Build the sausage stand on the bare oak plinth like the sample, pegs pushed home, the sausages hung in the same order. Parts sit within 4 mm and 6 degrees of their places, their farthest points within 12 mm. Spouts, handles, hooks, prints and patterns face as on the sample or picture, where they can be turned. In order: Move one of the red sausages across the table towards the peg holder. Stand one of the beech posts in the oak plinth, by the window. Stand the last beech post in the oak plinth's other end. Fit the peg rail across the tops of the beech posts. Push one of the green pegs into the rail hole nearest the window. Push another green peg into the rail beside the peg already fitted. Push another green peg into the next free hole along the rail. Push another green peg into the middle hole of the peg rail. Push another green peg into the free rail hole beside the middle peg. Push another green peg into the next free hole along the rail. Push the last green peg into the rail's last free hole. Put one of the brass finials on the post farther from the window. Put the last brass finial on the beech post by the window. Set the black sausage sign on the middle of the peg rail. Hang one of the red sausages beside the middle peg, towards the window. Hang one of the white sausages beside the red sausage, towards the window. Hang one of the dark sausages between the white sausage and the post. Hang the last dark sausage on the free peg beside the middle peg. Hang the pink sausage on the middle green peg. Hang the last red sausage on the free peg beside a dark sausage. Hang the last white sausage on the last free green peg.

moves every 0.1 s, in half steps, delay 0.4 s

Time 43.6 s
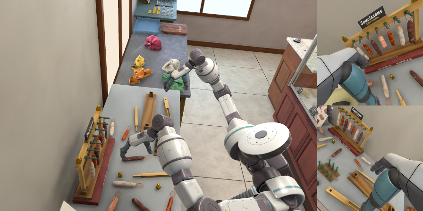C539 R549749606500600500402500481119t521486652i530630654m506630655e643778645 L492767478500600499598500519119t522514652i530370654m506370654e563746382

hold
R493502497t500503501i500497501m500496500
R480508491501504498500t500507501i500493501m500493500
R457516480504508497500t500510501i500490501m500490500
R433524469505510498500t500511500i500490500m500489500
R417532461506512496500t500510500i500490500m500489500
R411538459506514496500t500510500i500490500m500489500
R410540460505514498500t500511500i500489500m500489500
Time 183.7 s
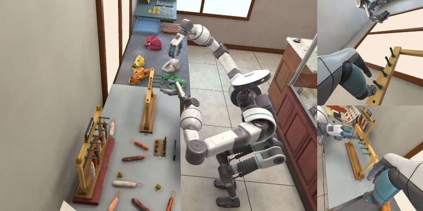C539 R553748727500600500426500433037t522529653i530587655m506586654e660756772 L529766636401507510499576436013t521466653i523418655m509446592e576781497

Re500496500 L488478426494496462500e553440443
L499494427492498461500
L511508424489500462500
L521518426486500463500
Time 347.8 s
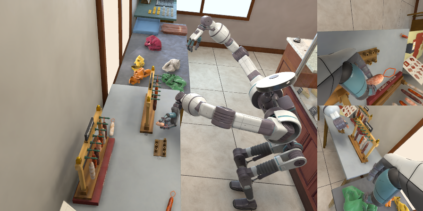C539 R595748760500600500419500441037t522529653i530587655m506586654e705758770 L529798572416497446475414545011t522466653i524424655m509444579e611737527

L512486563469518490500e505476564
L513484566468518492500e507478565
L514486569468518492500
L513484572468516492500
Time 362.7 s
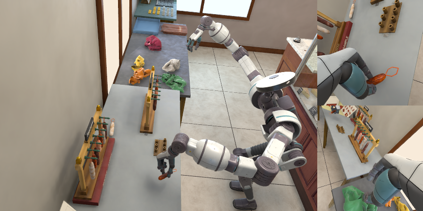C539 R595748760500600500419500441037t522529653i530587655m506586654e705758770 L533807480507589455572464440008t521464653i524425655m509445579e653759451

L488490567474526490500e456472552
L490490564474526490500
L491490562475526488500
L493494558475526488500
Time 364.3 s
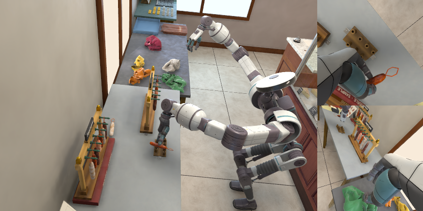C539 R595748760500600500419500441037t522529653i530587655m506586654e705758770 L525799526471535411505408462008t521464653i524425655m508445579e621744493

L500504524476526489500
L501506522476526489500
L500506518475526488500
L501506516474526490500
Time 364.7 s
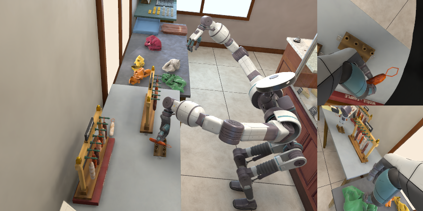C539 R595748760500600500419500441037t522529653i530587655m506586654e705759770 L523798533456521413492402481008t521464653i524425655m508445579e618741500

L502506514474526490500
L503506512475526488500e501484512
L504506511475526488500
L505506513475526488500
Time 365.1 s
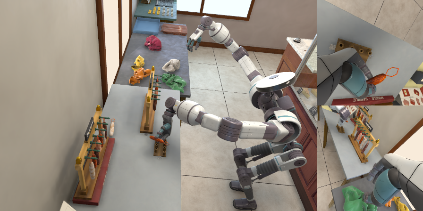C539 R595748760500600500419500441037t522529653i530587655m506586654e705758770 L523799537443511419482402498008t521464653i524425655m509445579e616740505

L505506518474526490500e496506503
L506502525472524489500e496512500
L507502528472522489500e495508506
L509500533472522489500e494494522
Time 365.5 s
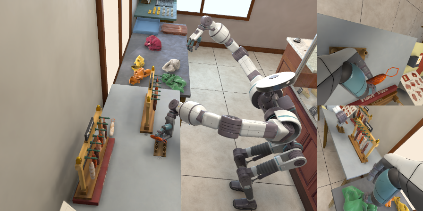C539 R595748760500600500419500441037t522529653i530587655m506586654e705758770 L523800541427501432476406524008t521464653i524425655m509445579e616737507

L511498538471522491500e496484527
L511494543471522491500t502490497e497476534
L512492545471522491500e495480540
L514490551469520490500
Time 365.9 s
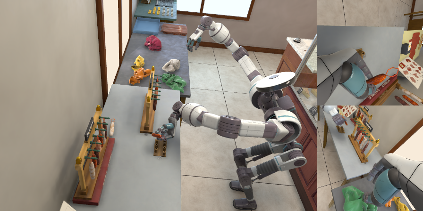C539 R595748760500600500419500441037t522529653i530587655m506586654e705758770 L523800546416495446475415547008t521464653i524425655m508445579e616738508

L516492556469520490500e492494536
L515488562469518490500e488508530
L515486567469518490500
L518484570468518492500
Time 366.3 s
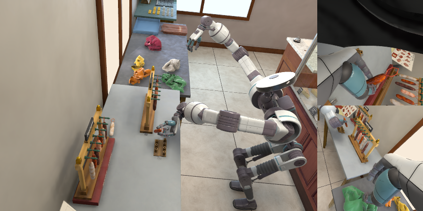C539 R595748760500600500419500441037t522529653i530587655m506586654e705758770 L526799556408492462479429567008t521464653i524425655m509445579e615734515

L520482576466518493500
L523480584466516493500
L521478587466516493500e496486565
L522478590466516493500e489512541
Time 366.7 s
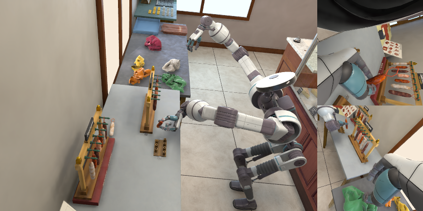C539 R595748760500600500419500441037t522529653i530587655m506586654e705758770 L528797568403492475483446582008t521464653i524425655m508445579e613733522

L522478590468516494500e488522536
L520478589468516494500
L516478585469516495500
L503480570475512497500
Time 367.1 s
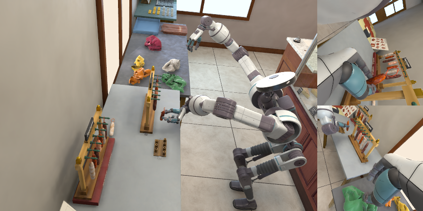C539 R595748760500600500419500441037t522529653i530587655m506586654e705758770 L533793586401493489492469595008t521464653i524425655m508445579e613729536

L487486547483508499500
L476494522492504498500e498504514
L478500505e494514495
L486502498e495510491
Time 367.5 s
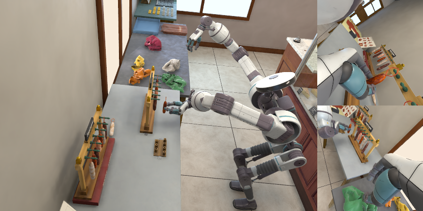C539 R595748760500600500419500441037t522529653i530587655m506586654e705758770 L537788608400498503503495600008t521464653i524425655m508445579e612729546

Le498504495
hold
hold
L498498499502502501500
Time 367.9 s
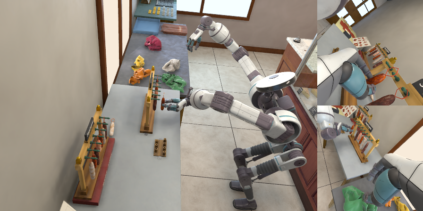C539 R595748760500600500419500441037t522529653i530587655m506586654e705758770 L533787612400500505505500600008t521464653i524425655m509445579e612729551

L493498497506502501500
L484498497509502500500
L474498499509502500500
L464498501e491524487
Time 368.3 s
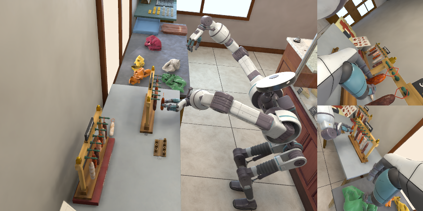C539 R595748760500600500419500441037t522529653i530587655m506586654e705758770 L533787612400499505505500600008t521464653i524425655m509445579e612730550

L458500500e485538484
L458504500500500500500e487532494
L464504501e493518501
L477508502
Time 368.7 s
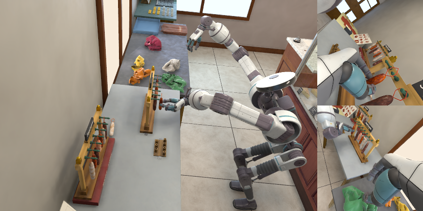C539 R595748760500600500419500441037t522529653i530587655m506586654e705758770 L528786612400499507507494600008t521464653i524425655m509445579e611731548

L487512500
L495512502t503490498
L498510499
L500504500
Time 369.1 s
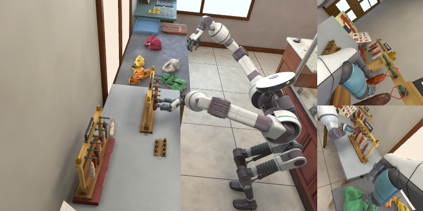C539 R595748760500600500419500441037t522529653i530587655m506586654e705758770 L520787612400499506507494600008t521464653i524425655m509445579e609737547

hold
hold
L500502500t501495499i501505499
Lt499500500i500501500
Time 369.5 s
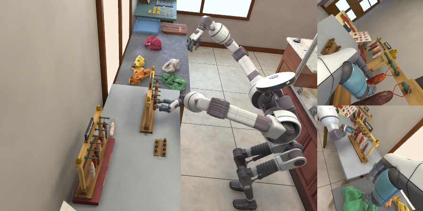C539 R595748760500600500419500441037t522529653i530587655m506586654e705758770 L519789612400499507507494600008t522464653i524425655m509445579e608739548

L497504501t500501500i500499500
hold
Lt501501500i500499500
L502502501t500501500i500499500
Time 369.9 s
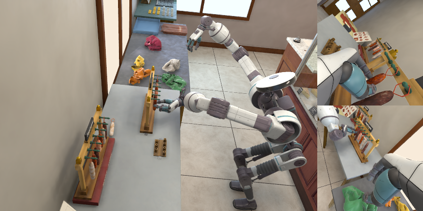C539 R595748760500600500419500441037t522529653i530587655m506586654e705758770 L519789612400499507507494600008t522464653i524425655m509445579e608739548

L509502500t500505500i499495500m500500501
L521500499i499492499m500500502
L538498498m500501509
L553498496502498501500t500499500i500498500m500501506
L549498494509498504500t499501500i499497500m500503506
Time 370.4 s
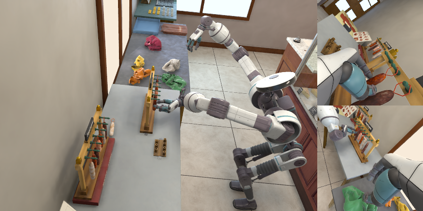C539 R595748760500600500419500441037t522529653i530587655m506586654e705758770 L519790613400499507507494600012t522466653i524423655m508445579e608739548

L536494493516496508500t499505500i499495500m500502505
L519492491524494509500t500509500i499491500
L508490493530494512500
L503488493533494515500t500503500m500499502
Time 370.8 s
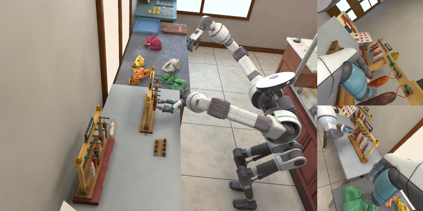C539 R595748760500600500419500441037t522529653i530587655m506586654e705758770 L526790612400498507507494600019t522470653i523416654m509446585e608738546

L503488493534492516500m500498503
L502488492535492514500
L502486492535494514500
L503486493534494516500
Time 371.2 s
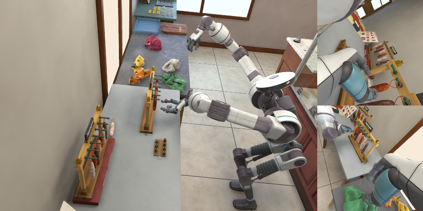C539 R595748760500600500419500441037t522529653i530587655m506586654e705758770 L531788610400491503505478597029t521477653i522408655m509448590e608740543

L503486493534494516500e497514488
L501486494535492514500
L501486494533492513500e501498498
L503490495533492513500e504486502
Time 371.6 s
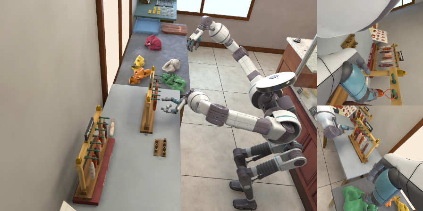C539 R595748760500600500419500441037t522529653i530587655m506586654e705758770 L532785608402481494504454589030t521478653i522407655m509446593e606745540

L504484497533494515500e504488497
L504484497535492514500e504484500
L504488495533492513500e504486500
L504484497533492513500e504484500
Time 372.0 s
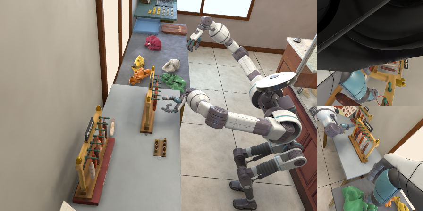C539 R595748760500600500419500441037t522529653i530587655m506586654e705758770 L533782606405473483505434575031t521477653i522407655m509446593e606748538

L504488497533490513500e506480501
L502486496533490513500e505484498
L504490497533490513500e501500494
L504486497533490513500e503492495
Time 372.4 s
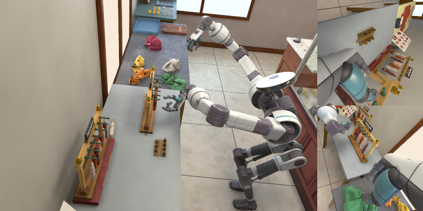C539 R595748760500600500419500441037t522529653i530587655m506586654e705759770 L534779605409469472509419559030t521477653i522407655m509446593e607744538

L504486497533490515500e506480501
L505486498533490515500e504490497
L504486500533488513500e500502496
L503486499533488513500e503492499
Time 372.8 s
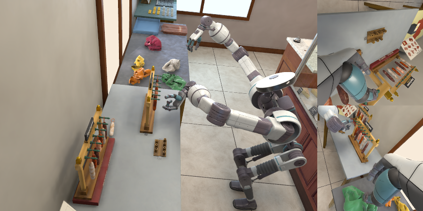C539 R595748760500600500419500441037t522529653i530587655m506586654e705759770 L535776604415469458515409538030t521477653i522407655m509446593e607742538

L504486497533488515500e507480499
L506486501533488515500e506484496
L506486501533488513500
L504486500532488513500
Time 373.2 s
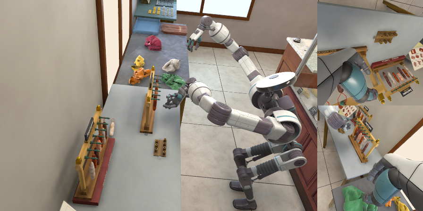C539 R595748760500600500419500441037t522529653i530587655m506586654e705758770 L536773603423473443524404514030t521477653i522407655m509446593e608740537

L505488498532486513500
L504488500531486514500
L504486500533486515500e500504491
L504486500533486515500e506482496
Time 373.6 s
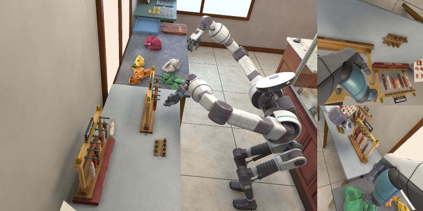C539 R595748760500600500419500441037t522529653i530587655m506586654e705759770 L538771603431480430534406493031t521477653i522407655m509446593e609738537

L504484500532486513500e510474493
L504484500532486513500e504488495
L504488500532484513500
L502488501532484513500
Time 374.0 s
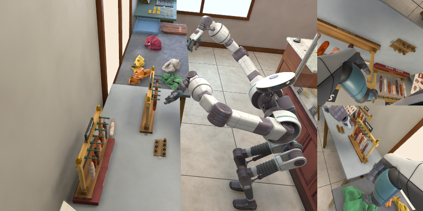C539 R595748760500600500419500441037t522529653i530587655m506586654e705759770 L539769602441492420545414475030t521477653i522407655m509446593e608740535

L500486500532484513500
L499484497532484511500
L499484497532484511500
L496484498532484513500
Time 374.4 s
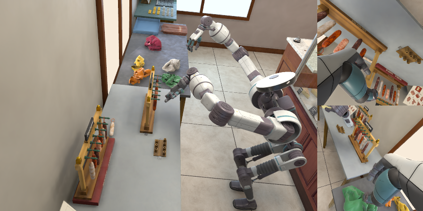C539 R595748760500600500419500441037t522529653i530587655m506586654e705759770 L541766602450506414557427462030t521477653i522407655m509446593e609738533

L496486498532484513500e501502487
L495486497532484511500
L495484496532484511500
L494484495532484511500
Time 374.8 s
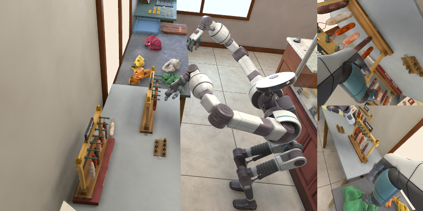C539 R595748760500600500419500441037t522529653i530587655m506586654e705758770 L541764602458521412566440454030t521477653i522407655m509446593e609740531

L494484495532484513500
L491484496532484513500
L491484496531484510500
L490484493531484510500
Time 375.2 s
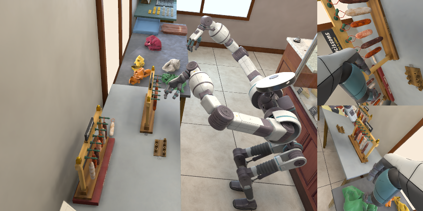C539 R595748760500600500419500441037t522529653i530587655m506586654e705759770 L540761601467541415577460451030t521477653i522407655m509446593e609741528

L488486492532484511500
L486484491532484511500e502506481
L486484493532482511500
L486482491532482511500
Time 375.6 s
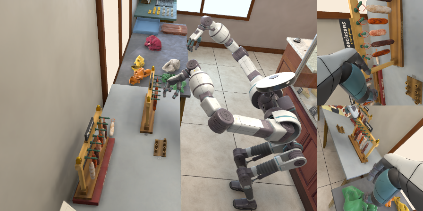C539 R595748760500600500419500441037t522529653i530587655m506586654e705759770 L539759601473558423586478453030t521477653i522407655m509446593e609744525

L486486491532484511500
L485484491531484510500
L482484492531484510500
L482484492533482509500
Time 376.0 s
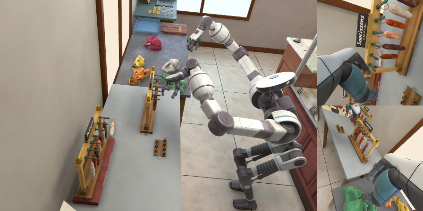C539 R595748760500600500419500441037t522529653i530587655m506586654e705758770 L536756600477573436592496461030t521477653i522407655m509446593e609746521

L481486489533482509500
L479484488532484511500e503514479
L478484490531484510500
L478484490532484508500
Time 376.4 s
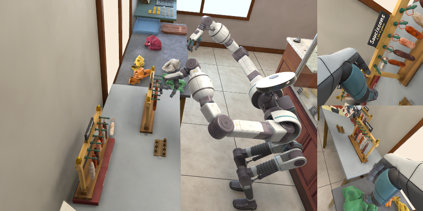C539 R595748760500600500419500441037t522529653i530587655m506586654e705758770 L533753599478585452596510473030t521477653i522407655m509446593e609750518

L478486490532484508500
L486492491519490507500
hold
hold
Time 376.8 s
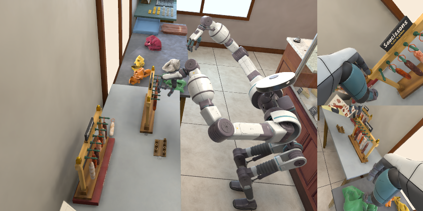C539 R595748760500600500419500441037t522529653i530587655m506586654e705759770 L529750597477593471597521490030t521477653i522407655m509446593e609753514

L501500503500500500500
L497500501502498501500
L489494495514492504500
L480488491525488507500
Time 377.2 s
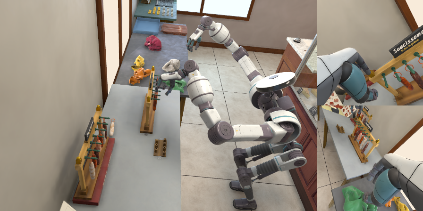C539 R595748760500600500419500441037t522529653i530587655m506586654e705759770 L526748596474595483597526500030t521477653i522407655m509446593e609756513

L477486487533484509500
L477486487533482509500e502516486
L476486489533482509500
L478486490533484509500
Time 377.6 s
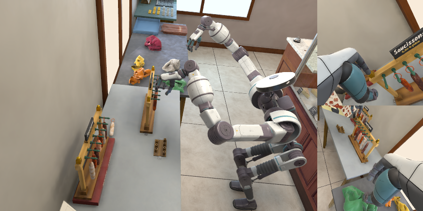C539 R595748760500600500419500441037t522529653i530587655m506586654e705759770 L525747597474595486596527504030t521477653i522407655m509446593e609757513

L476488489533484509500
L476488489532484511500
L478488490531484510500
L480488491529484509500
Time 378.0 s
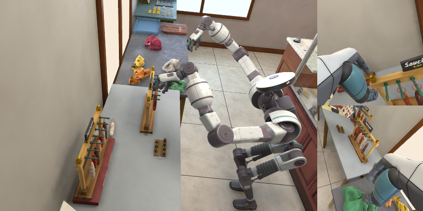C539 R595748760500600500419500441037t522529653i530587655m506586654e705758770 L520745595469595503593530520030t521477653i522407655m509446593e609761510

L486492493522488506500
L490496498514492504500
L494498499e502500496
hold
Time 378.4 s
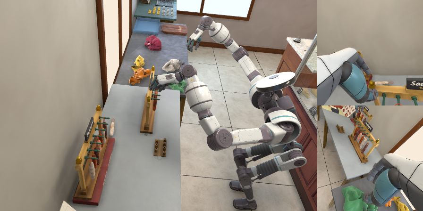C539 R595748760500600500419500441037t522529653i530587655m506586654e705759770 L515741593460589524587528540030t521477653i522407655m509446593e609767508

hold
hold
B501500500
B507500500
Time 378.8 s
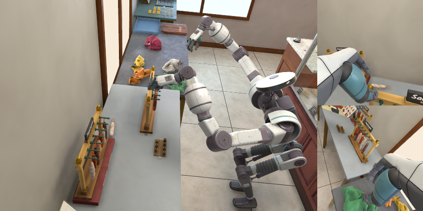C539 R595748760500600500419500441037t522529653i530587655m506586654e705758770 L512740593456584531584526548030t521477653i522407655m509446593e609769508

B519500500
L496504500 B532500500
B545500501
L487510500501500498500 B555500501
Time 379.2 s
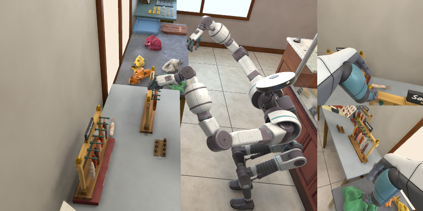C539 R595748760500600500419500441037t522529653i530587655m506586654e705758770 L512740593456584531584526548030t521477653i522407655m509446593e609769508

B561500501
L497502501 B564500501
B564500501
B560500500
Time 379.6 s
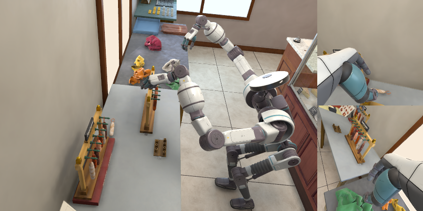C539 R581748761499600500419499441037t522529653i530587655m506586654e693759771 L498739593455584531583526549030t521477653i522407655m509446593e597769509

B554500500
B545500501
B533500501
B519500500
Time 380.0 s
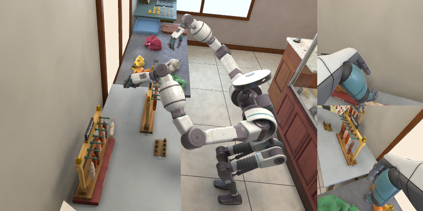C539 R552748762500600500420500441037t522529653i530587655m506586654e666758772 L470740595456584531583526549030t521477653i522407655m509446593e571769510

hold
hold
hold
hold
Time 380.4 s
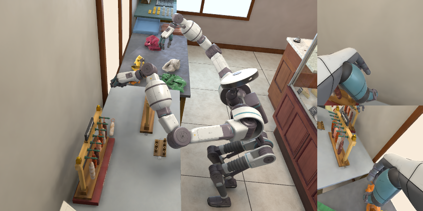C539 R534749763500600500420500440037t522529653i530587655m506586654e646758773 L451741595456584531583525549030t521477653i522407655m509446593e551769511

hold
hold
hold
hold
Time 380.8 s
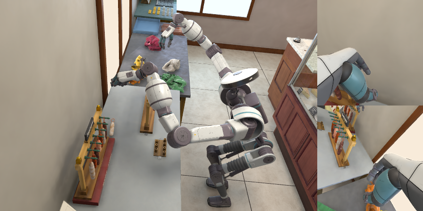C539 R536748763499600500420500441037t522529653i530587655m506586654e644758774 L453739596455584531583526549030t521477653i522407655m509446593e549769511

hold
hold
L496514498499502497500
L495528497495504496500
